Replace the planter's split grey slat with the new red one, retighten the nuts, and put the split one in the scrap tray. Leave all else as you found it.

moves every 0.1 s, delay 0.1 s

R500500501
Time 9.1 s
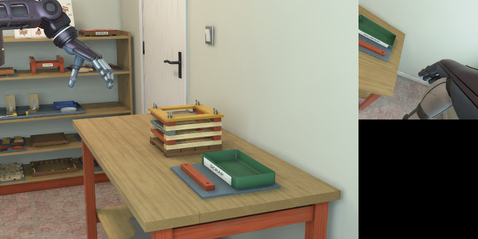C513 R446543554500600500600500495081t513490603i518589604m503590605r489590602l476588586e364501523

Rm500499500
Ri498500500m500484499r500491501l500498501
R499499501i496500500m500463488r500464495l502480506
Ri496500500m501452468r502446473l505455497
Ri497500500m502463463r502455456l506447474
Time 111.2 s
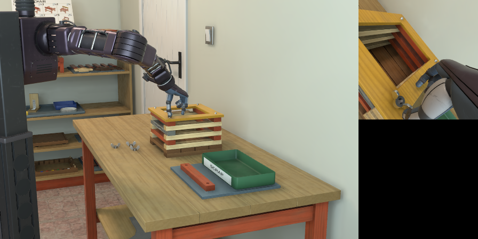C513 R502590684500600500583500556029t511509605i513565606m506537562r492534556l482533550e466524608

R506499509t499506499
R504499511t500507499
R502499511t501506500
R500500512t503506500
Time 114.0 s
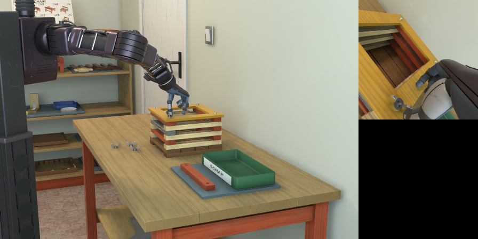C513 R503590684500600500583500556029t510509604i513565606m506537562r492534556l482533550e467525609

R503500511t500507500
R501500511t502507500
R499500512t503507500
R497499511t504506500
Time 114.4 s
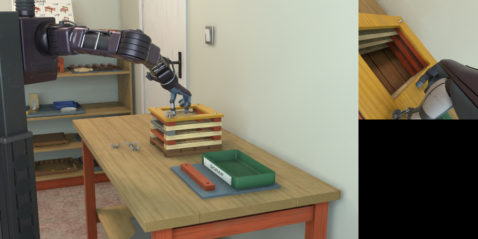C513 R504590688500600500583500556025t508513604i513565606m506537562r492534556l482533550e469524612

R494499510
R492499509t505504500
R490500508
R489500505t506501500
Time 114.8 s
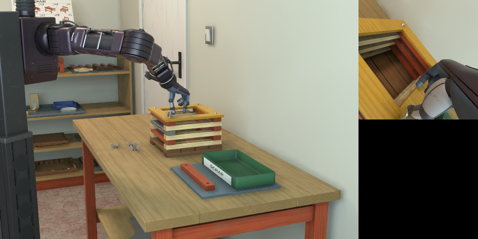C513 R502590691500600500583500556020t509518604i513565606m506537562r492534556l482533550e471524614

R488500502t506499500
R487500500t506497500
R488500497t505495500
R489500494t503493501
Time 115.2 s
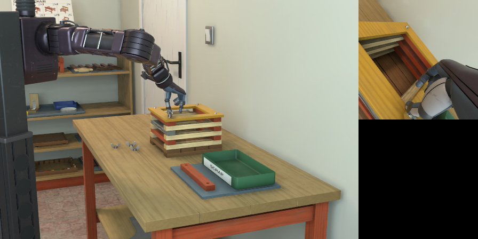C513 R499590692500600500583500556018t515520604i513565606m506537562r492534556l482533550e471524615

R492500491t501492501
R494500491t499492501
R497500490t498493500
R499500490t496494500
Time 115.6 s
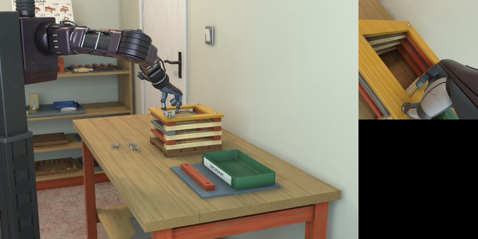C513 R496590689500600500583500556023t517515605i513565606m506537562r492534556l482533550e469524612

R501500490t495495500
R503500490t495496500
R506499492t495498500
R508499494t495499500
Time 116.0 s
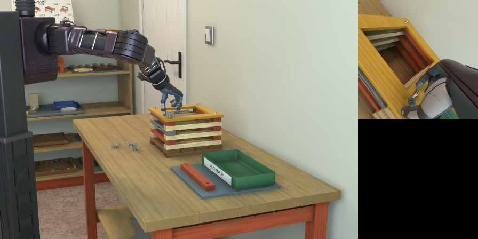C513 R497590685500600500583500556027t515511605i513565606m506537562r492534556l482533550e467524609

R509499496t494500500
R509500498t494501500
R509500501t495503500
R508500503
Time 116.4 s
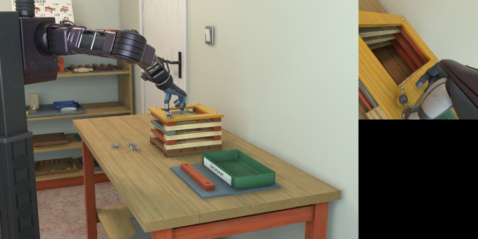C513 R500590684500600500583500556029t512509605i513565606m506537562r492534556l482533550e466524608

R506500504t497505499
R503500504t502503500
Rt503502500
hold
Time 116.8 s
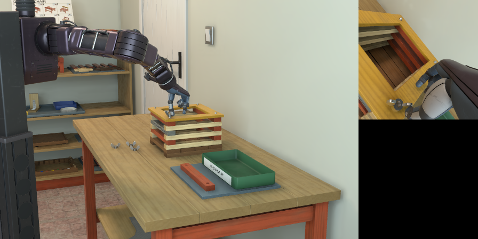C513 R502590684500600500583500556025t510514604i513565606m506537562r492534556l482533550e467524609

R499499501t502500500
hold
hold
hold
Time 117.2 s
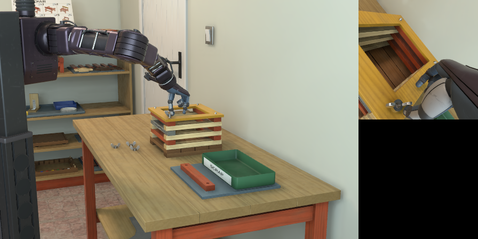C513 R502590685500600500583500556024t512514605i513565606m506537562r492534556l482533550e467524609

hold
R497500500500495500500
R495499500500490500500t500506500i500494500
R494499499500486500500t500505500
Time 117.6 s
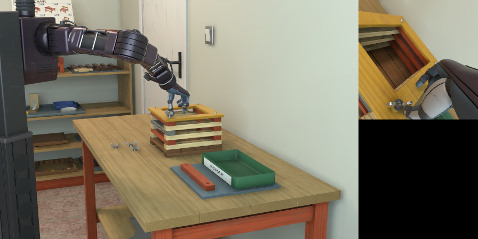C513 R502590685500600500581500559024t513514605i513565606m506537562r492534556l482533550e467524609

R493499499500483500500t500506499i500494499m500500499r500500499l501500499e492502491
R492499499500482500500t500504500i500495500m499500500r499500500l501500500
R492499499500481500500t500504500i500495500r499500500
R493499499500483500500r500500501
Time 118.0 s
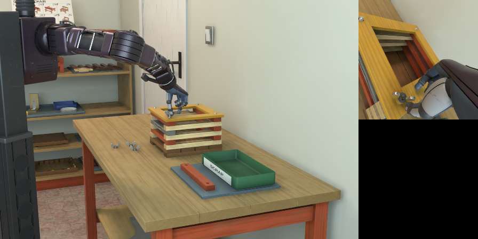C513 R499589684500600500566500575014t513520604i513558605m505537561r491534555l482533549e464524606

R494499499500486500500t500504500i500496500m500500501
R496499500500492500500t500504500i500497500
Rt500504499i500495499m501500500r500500499
R499500501t500502500i500499500
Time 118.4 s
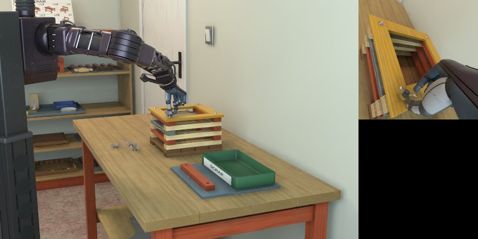C513 R498589683500600500553500585008t513524604i513553606m505536562r492534556l482533550e463524604

Rt500503499i500495499m500500499
Rt500502500i501497500m499500500
Rt500503500i501496500
Ri500497501m500500501
Rt500503501i500497501
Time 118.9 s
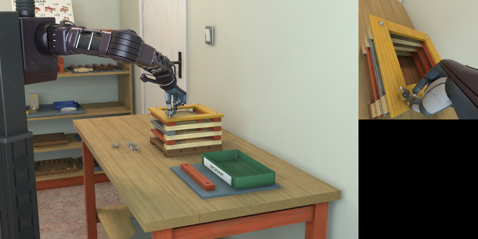C513 R498589683500600500553500585002t513528604i514549605m505536562r492534555l482533550e463524604

Rt500503500i500495500
Rt500504500i501495499
Rt500505500
Rt500502499i501497499
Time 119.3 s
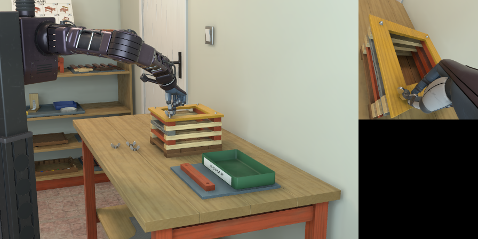C513 R498589683500600500553500585000t513530605i514545606m505536562r492534555l482533550e463524604

Rt500506498i501493498m500500498r500500499l500500499
Rm500500497r500500497l500500498
Ri501492497
Rt501506498m500500497l500500498
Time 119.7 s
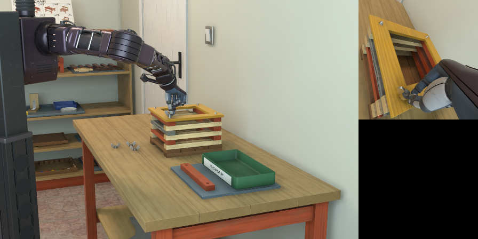C513 R498589683500600500553500585000t513531604i514544606m505537561r492534554l482533549e463524604

Rm500500497r500500498l500500498
Ri501494498
R499498501
R499495501m500500498r500501499l500501499
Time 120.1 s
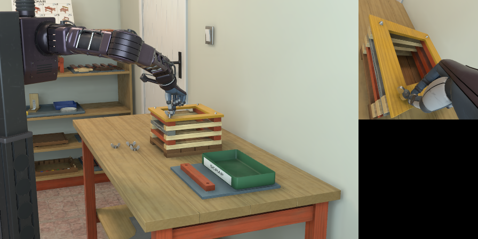C513 R498589683500600500553500585000t513531604i514543605m505537557r492534551l482533546e463524604

R499490501
R499485501
R499484501
R499486501
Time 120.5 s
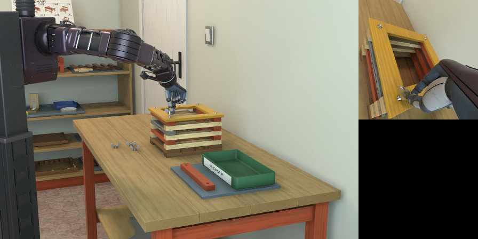C513 R498586683500600500553500585000t513531604i514543606m505537556r492534550l482534545e462524604

R499491501
hold
hold
hold
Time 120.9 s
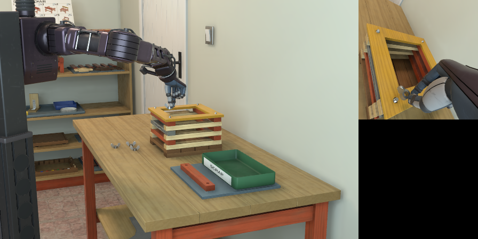C513 R498582684500600500553500585000t513531604i514543606m505537556r492534550l482534545e462523603

hold
R498492501500499500500
R494485502500498500500
R479490507501492500500
R462503512501485501500e498501499
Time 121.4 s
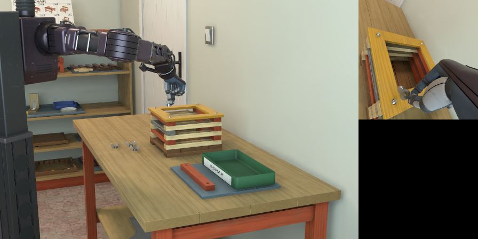C513 R496579684500600500552500586000t513531604i514543606m505537556r492534550l482534545e461523602

R450513516501479501500e500503500
R448516517502478501500
R448519517502479501500
R449524516502479501500
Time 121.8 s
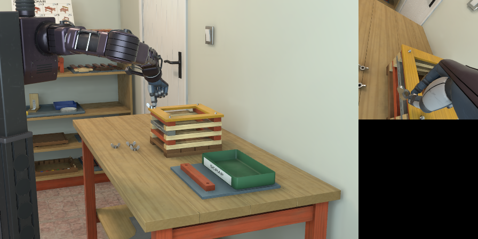C513 R479583690499600502528498596000t513531604i514543606m505537556r492534550l482534545e461524602

R455534515501482501500
R461545513501484500500
R464552512501485500500
R465553511501486501500
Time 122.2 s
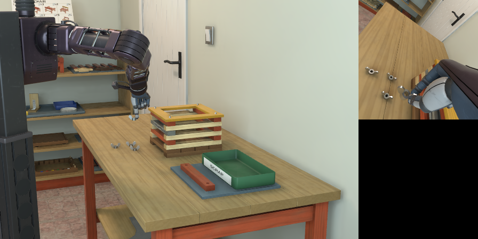C513 R462597695498600503505497600000t513531604i514543606m505537556r492534550l482534545e468524610

R466552510501486501500t502506498r500501499
R469550509501488500500e516527540
R478546507501491500500
R487541504
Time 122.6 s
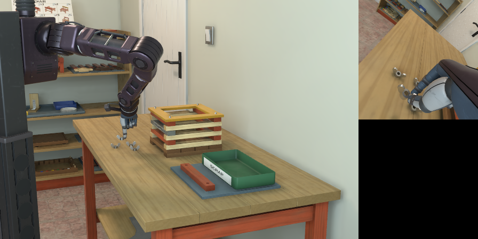C513 R450617699497600504487496599000t514531604i514543606m505537556r492535550l482534545e477531626

R495528502500498500500
R498516500t500505499i500495499
R500506500t500502500i500498500
Rt500499500i500501500
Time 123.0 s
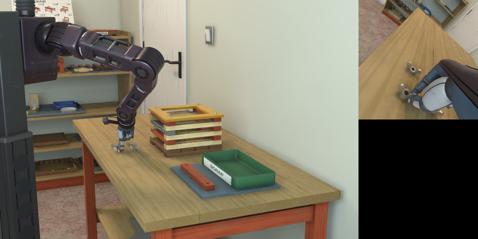C513 R448627699496600504484495599000t514531604i514544606m505537556r492535550l482534545e478539632

Rt500497500i500504500
Rt500495500i500505500
Rt500490499i499512499m500500503r500499502l500499502
Rt499495500i499509500m500500504r500499504
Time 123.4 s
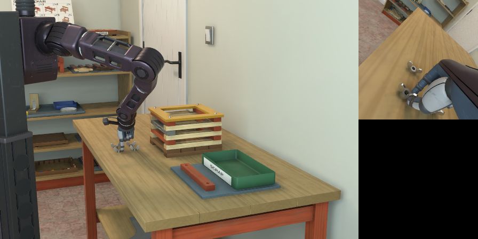C513 R448627699496600504484495599002t514527605i514547606m505537556r492535550l482534545e478540632

Rt499498500m500500504l500499503
Rm500500504r500499504l501499502
Rm500500502r500500502l501499502
Rm500500502l500500501
Rr500500501l500500501
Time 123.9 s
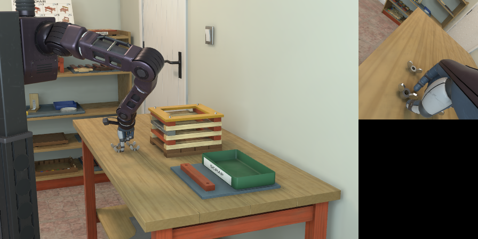C513 R448627699496600504485495599009t513524604i513555605m505536562r492534555l482533549e478540632

Rm500500501
hold
R499497501
R499492501
R499488501
R500487501
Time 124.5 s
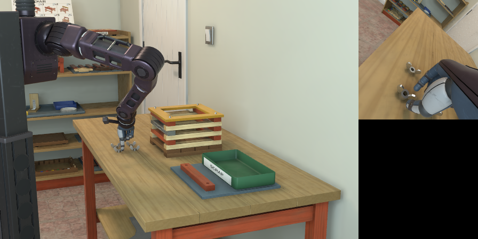C513 R448626700496600504485495599009t513524604i513555605m505536562r492534555l482533550e478539632

R500490500
R499494500
hold
hold
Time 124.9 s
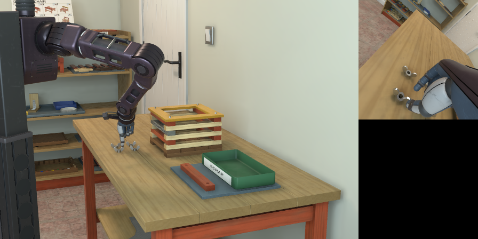C513 R448622699496600504485495599009t513524604i513555605m505536562r492534555l482533550e478536630

hold
Rt500499500i500501500m500500501
Rt500492502i500510502m499501510
Rt500480502i502521502m498511529
Rt500471499i505529499m498535540
Rt500473497i505524497m500551533
Ri505515497m501540516
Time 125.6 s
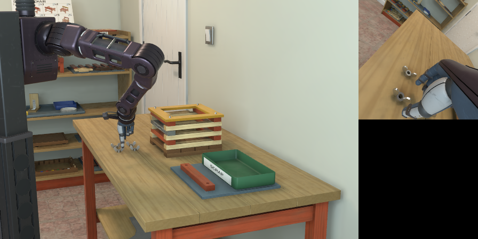C513 R448622699496600504485495599040t513507607i515574608m504545589r492534555l482533550e478536630

Rt500491498m502525502
hold
hold
Rm500502500
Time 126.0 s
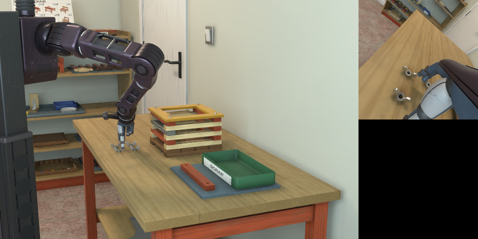C513 R448622699496600504485495599081t513490603i519588605m505587605r492534555l482533550e478536630

R499498501
R500489501500501500500
R502478501500503500500t500506501i500493500m500492500
R510462502500511500500t500512501i500488500m500488500
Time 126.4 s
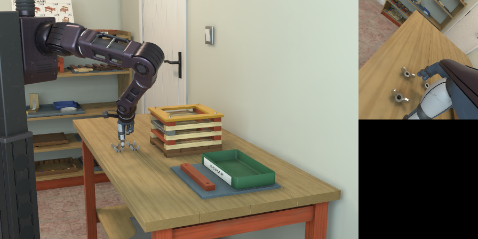C513 R448620700496600504485495599081t513489603i520588605m505589605r492534555l482533550e478536630

R517451504499518500500t500513501i500488500m500488500
R522445504499524500500t500504501i500501500m500499500
R523444504499526500500t500508500i500498500m500497500r500500498l500501499
R525446505499528500500t500504500i500497500m500496500r499500500l500500501
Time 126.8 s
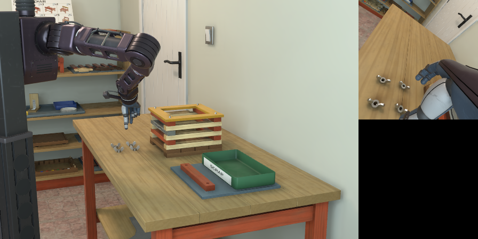C513 R455601701497600504510496599066t513500605i520579605m505579605r492534555l482533550e475528621

R528453506498529500500i500495500m500496500l501500500
R531471506498533500500t500504500i500496500m500496500r500500498l500500498
R532488507498536500500t500499500i500499500m500499500r500500501l501500500
R533498508499537499500t500504500i500497500m500497500r500500499l500500499
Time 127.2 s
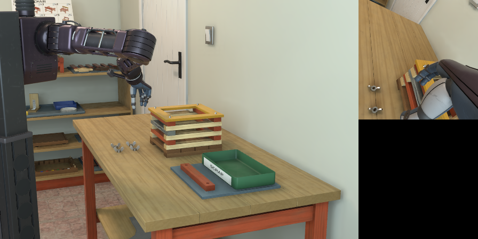C513 R466586702498600503549499587055t513506605i519573605m505575605r491534554l482533549e473524617

R534499508499536499500t500498500i501500500m500499500r500500502l500500501
R535500507498537499500r500500501l500500501e514500528
R533501507498535499500i500501500
R526506506498529499500i500501500
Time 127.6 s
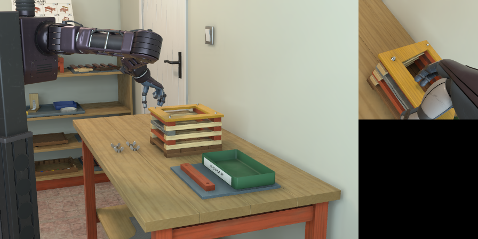C513 R480586704499600501584500554055t513506605i520573605m505573605r492534555l482533550e477525626

R517510504499520500500
R509508502499511500500
hold
R499500500500500499500
